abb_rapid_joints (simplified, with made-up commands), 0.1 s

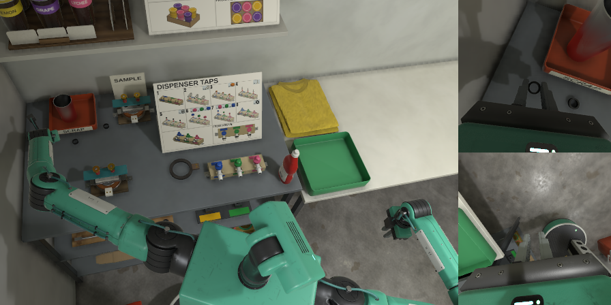R joints 68 85 -75 115 -94 85 -77, 452 -477 168, -1 0 -100, -95 -30 0, 17. L joints 63 83 -99 48 -71 26 3, 462 956 52, 42 40 -81, 65 -76 -4, 24. Torso joints 726. Base. Camera -205 86 1453, 53 6 -85, 28 -96 10
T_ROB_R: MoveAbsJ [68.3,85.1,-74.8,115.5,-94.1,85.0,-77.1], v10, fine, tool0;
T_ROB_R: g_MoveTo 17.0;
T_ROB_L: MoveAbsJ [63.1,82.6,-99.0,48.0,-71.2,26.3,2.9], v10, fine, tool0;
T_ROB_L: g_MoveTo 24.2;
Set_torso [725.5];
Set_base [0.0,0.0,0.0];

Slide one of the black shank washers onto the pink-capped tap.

T_ROB_L: MoveAbsJ [68.6,89.0,-98.5,62.1,-90.5,28.7,10.9], v600, fine, tool0;
T_ROB_L: g_MoveTo 15.3;
Set_base [-0.1,-0.1,0.0];
